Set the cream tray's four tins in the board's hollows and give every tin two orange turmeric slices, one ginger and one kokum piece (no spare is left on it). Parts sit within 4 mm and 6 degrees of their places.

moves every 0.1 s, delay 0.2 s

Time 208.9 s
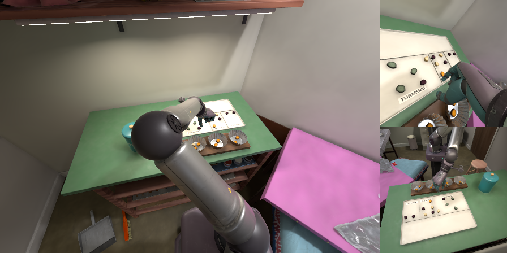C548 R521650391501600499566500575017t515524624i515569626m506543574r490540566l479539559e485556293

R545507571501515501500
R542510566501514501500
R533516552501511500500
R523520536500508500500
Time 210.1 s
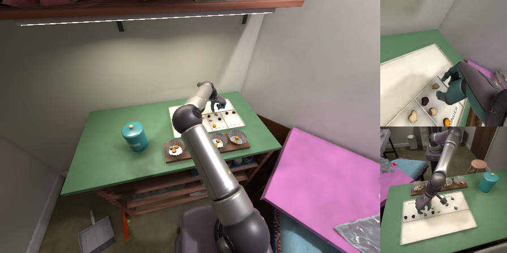C548 R544658430500600500585500553017t515524624i515569626m506543574r490540566l479539559e499584331

R504508501500490500500t500501500
R504513501500488500500
R504517501500489500500
R504519501500491500500
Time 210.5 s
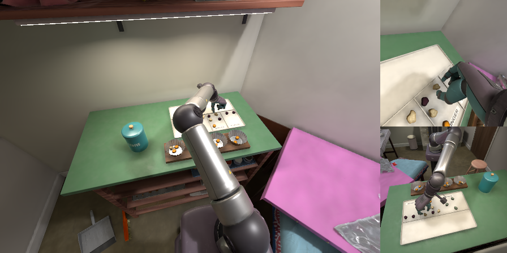C548 R545659431500600500582500558015t515525624i515569626m506543574r490540566l479539559e499583330

R503518500500494500500
R502516500t500504500i500494500
R501512499
R501508499t500504500i500493499
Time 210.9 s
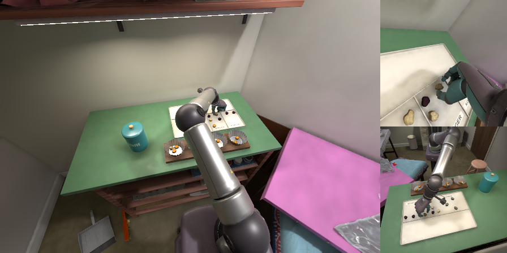C548 R545665431501600500575500566015t515525624i515569626m506543574r490540566l479539559e501583331

Rt500504500i501493500
Rt500501499i500497499
Rt500504499i500495499m500500498r500500498l500500499
Rt501505499i501495498m500500497r500500497l500500497
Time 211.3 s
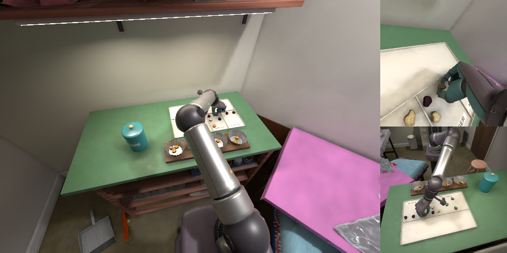C548 R546668432501600500574500567008t515529625i516562626m506543574r490540566l479539559e501584332

Rt501507499i501494499m500500497r500500497
Rm500500497r500500497l500500498
R501493499i501494498m500500497r500500497l500501498
R501481499m500500497
R500467495
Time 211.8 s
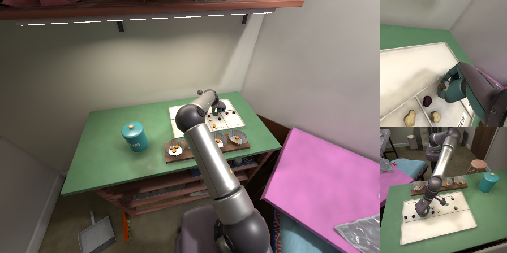C548 R546669432501600500574500567008t515529624i516561626m506544570r490540562l479539556e501584332

R499455487500498500500m500500498r500501499l500500499
R496455471500495500500
R493463453500492501500
R490475436500489501500
